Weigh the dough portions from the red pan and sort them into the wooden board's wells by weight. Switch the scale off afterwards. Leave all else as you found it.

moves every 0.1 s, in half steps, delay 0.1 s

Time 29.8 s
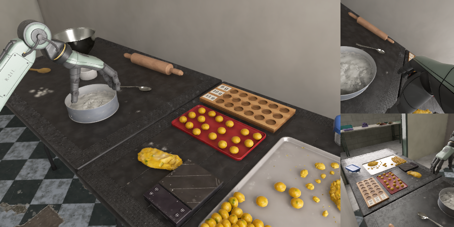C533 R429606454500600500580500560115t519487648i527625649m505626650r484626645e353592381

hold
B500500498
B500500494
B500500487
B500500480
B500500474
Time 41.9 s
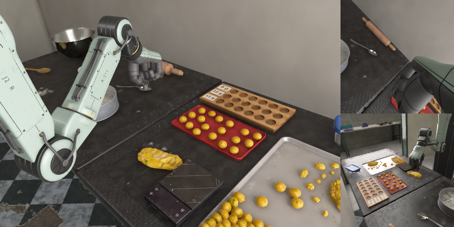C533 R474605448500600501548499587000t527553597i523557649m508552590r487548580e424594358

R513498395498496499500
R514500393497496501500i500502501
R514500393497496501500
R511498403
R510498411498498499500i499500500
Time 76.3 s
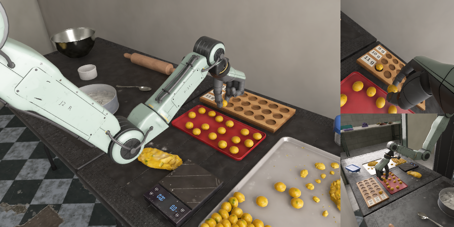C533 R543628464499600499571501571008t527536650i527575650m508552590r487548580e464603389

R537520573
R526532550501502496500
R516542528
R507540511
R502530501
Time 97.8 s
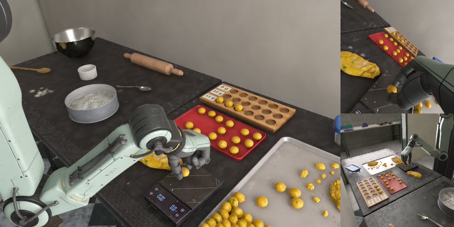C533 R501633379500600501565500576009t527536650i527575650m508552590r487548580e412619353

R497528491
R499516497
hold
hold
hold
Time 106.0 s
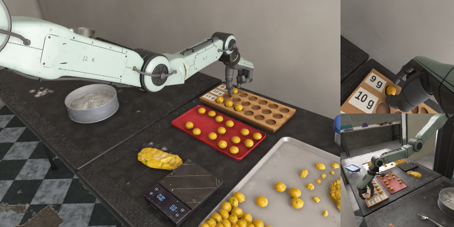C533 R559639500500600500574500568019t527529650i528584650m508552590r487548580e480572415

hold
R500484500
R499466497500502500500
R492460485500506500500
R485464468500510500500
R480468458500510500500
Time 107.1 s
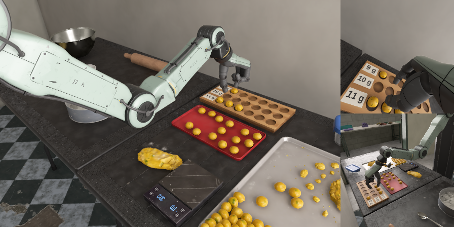C533 R549627479500600501587499550020t527529650i528584650m508552590r487548580e467595400

R454502403497532501500
R453502400497532501500
R453502398497532501500
R453502398497532501500
R453504398497530501500
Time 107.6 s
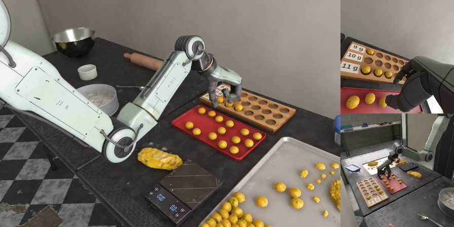C533 R536627451501600501598499522020t527529650i528584650m508552590r487548580e453609385

R456508403497528501500
R462518416497524503500
R470528431497518503500
R481534456497512501500
R490532480
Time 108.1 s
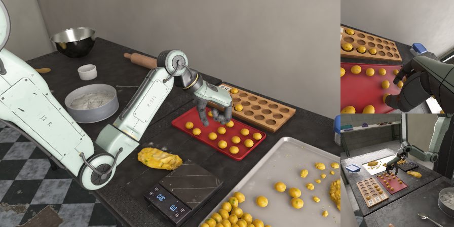C533 R527633431500600500600500503020t527529650i528584650m508552590r487548580e441615373

R497520495499502502500
R500506500500502500500
hold
hold
R500516500
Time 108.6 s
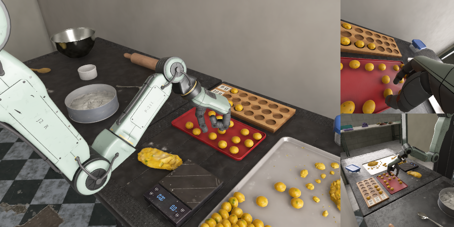C533 R526635430500600500600500501020t527529650i528584650m508552590r487548580e440616372

R501530498
R499532497
R498526499
R500516500
hold
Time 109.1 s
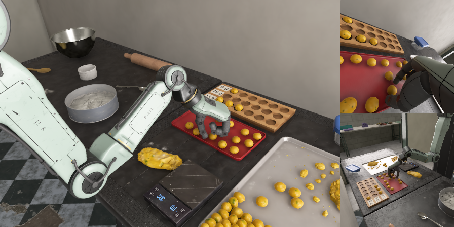C533 R526642430500600500600500501020t527529650i528584650m508552590r487548580e438616370

R500500500
Rt500500499
Rt501503499i500492499
Rt501506500i500492500
Rt500505500
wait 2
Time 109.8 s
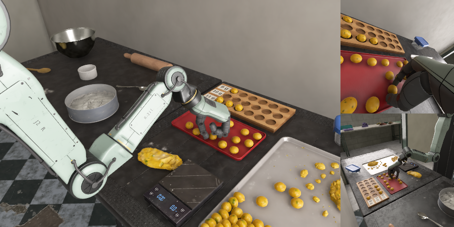C533 R526642430500600500600500501011t528534649i528577650m508552590r487548580e438617370

hold
hold
hold
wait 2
R500482500
R500464500
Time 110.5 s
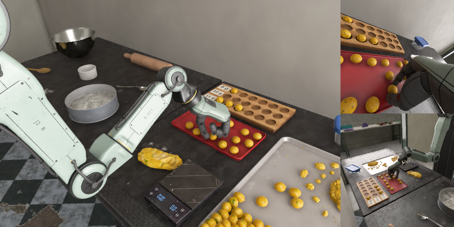C533 R526641430500600500600500501010t527535649i528576650m508552590r487548580e438616370

R500460500
R500468500
R500480500
hold
hold
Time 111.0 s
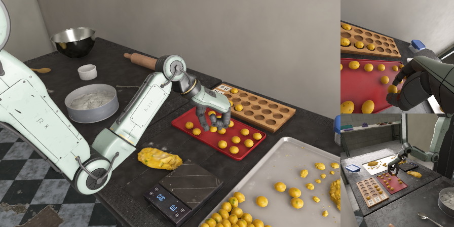C533 R526634430500600500600500501010t527535649i528576650m508552590r487548580e441616372

hold
R497488495500496500500
R492476485500492500500
R483474463500484500500
R473478443500478500500
R464486429499472502500
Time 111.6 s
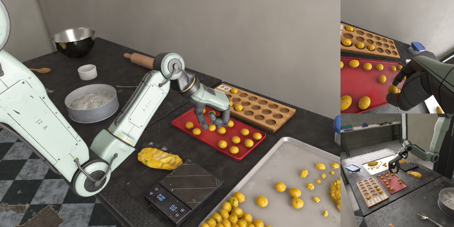C533 R524629424500600500599500511010t527535649i528576650m508552590r487548580e437617367

R464494425499468502500
R465498426500466500500
R465500427500466500500
R466500430500466500500
R466502430499466502500
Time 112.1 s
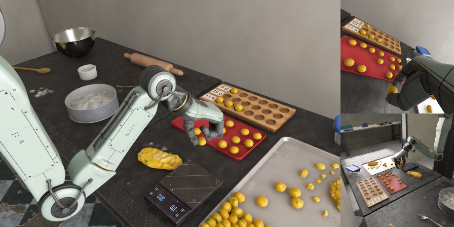C533 R514628404500600501591499541010t527535649i528576650m508552590r487548580e423619354

R466502430497466501500
R467504428497468501500
R466510430499470502500
R469516435500474500500
R476526450497480501500
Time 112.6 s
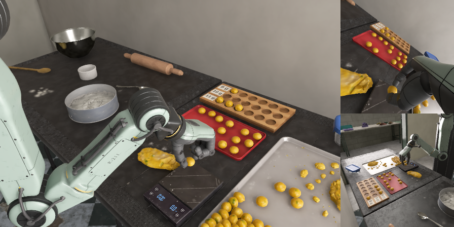C533 R504629384500600501574499567010t527535649i528576650m508552590r487548580e412619352

R484532465497484501500
R491532482499490502500
R496526492499496502500
R501516498497498501500
hold
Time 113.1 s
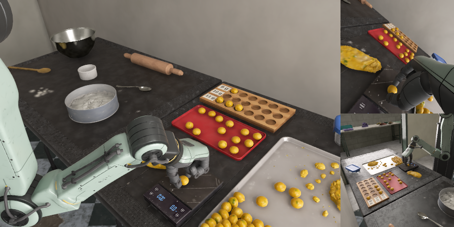C533 R501636378500600500567500574010t527535649i528576650m508552590r487548580e408619353

R500500500
hold
Rt500494500i500507500
hold
hold
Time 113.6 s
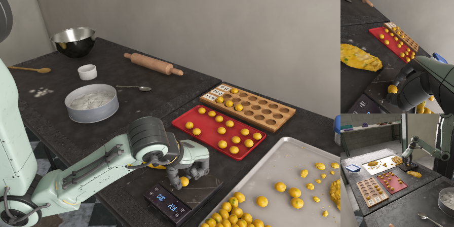C533 R501636377500600500567500574014t527532649i528579650m508552590r487548580e409619353

hold
hold
hold
hold
hold
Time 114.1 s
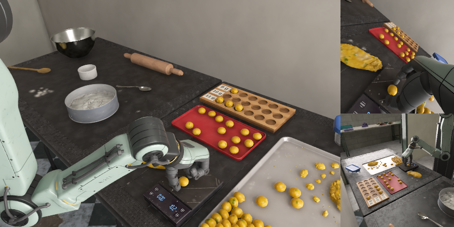C533 R501636377500600500567500574020t527529649i528583650m508552590r487548580e409619353

hold
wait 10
Rt500508500i500492500
hold
hold
hold
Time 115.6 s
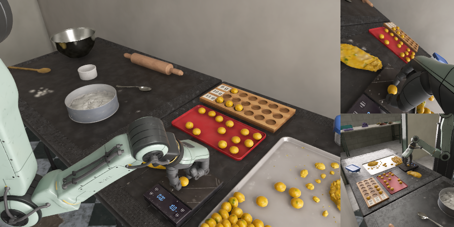C533 R501636377500600500567500574010t527535649i528576651m508552590r487548580e409619353

hold
hold
hold
hold
hold
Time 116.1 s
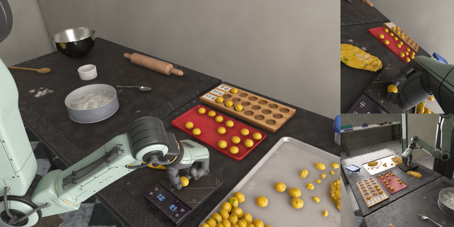C533 R501636377500600500567500574009t527536649i528576650m508552590r487548580e409619353

R500482500
R500464500
R500460500
R500466500
R500480500
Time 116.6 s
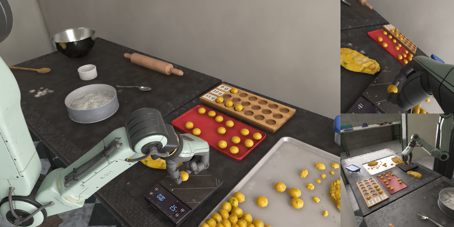C533 R501630377500600500567500574009t527536649i528576650m508552590r487548580e413619353

hold
hold
hold
R507500517
R516498535500498500500
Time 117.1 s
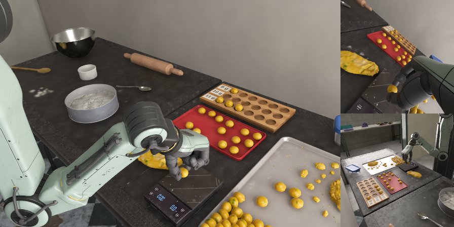C533 R501628378500600500567500574009t527536649i528576650m508552590r487548580e415619353

R526498557500494500500
R533498578501494498500
R539498593503492499500
R542500598502490501500
R545500601502490501500
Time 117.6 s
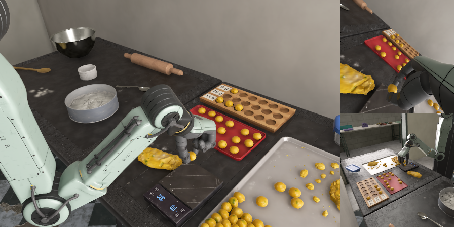C533 R510628398500600499562501578009t527536649i528576650m508552590r487548580e429619355

R544500603503490499500
R544498603503488499500
R542498602503488499500
R545498601503488499500
R545500601503488499500
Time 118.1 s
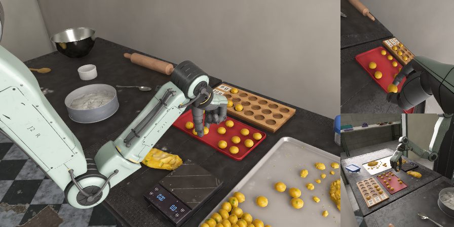C533 R522628426499600499553501585009t527536649i528576650m508552590r487548580e447615367

R545500601503488499500
R545500601501488498500
R545498601501488498500
R545498601503488499500
R545500601503488499500
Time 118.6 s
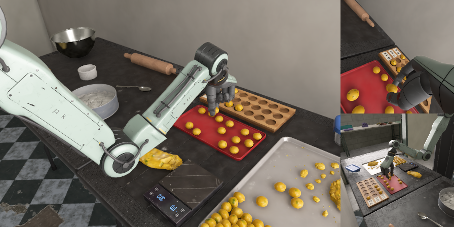C533 R534628454499600499543502590008t527536649i528576650m508552590r487548580e463605383

R545500601503488497500
R542498598503490497500
R541500593503492499500
R538506582503492499500
R533512572503494499500
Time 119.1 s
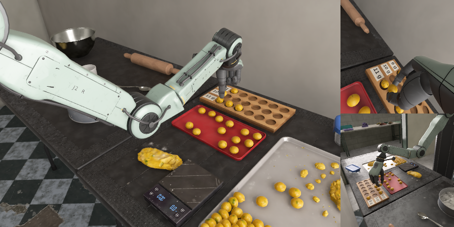C533 R545628481499600499534502594008t527536649i528576650m508552590r487548580e477588400

R527522557503496497500
R519536540503496497500
R512542523
R506538508
R503526499
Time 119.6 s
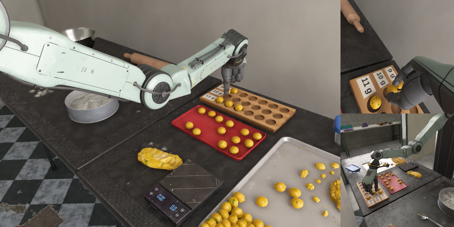C533 R551636493500600499530501595008t527536649i528576650m508552590r487548580e482579406

R501512496
hold
hold
Rt500493500i500508500
R500500500
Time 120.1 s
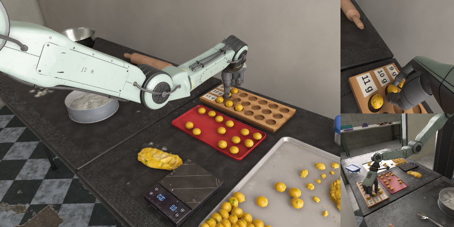C533 R551639493500600500530500595009t527536649i528576650m508552590r487548580e482580406

hold
hold
hold
hold
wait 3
R500484500
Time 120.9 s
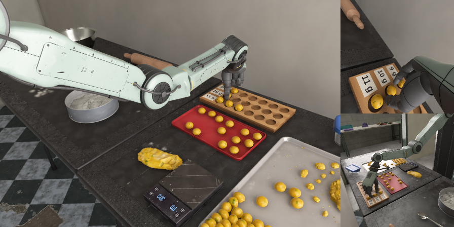C533 R551639493500600500530500595019t527529649i528583650m508552590r487548580e482580406

R499466497500502500500
R495460482500510500500
R491462463499516502500
R486466451499522502500
R484478440500528500500
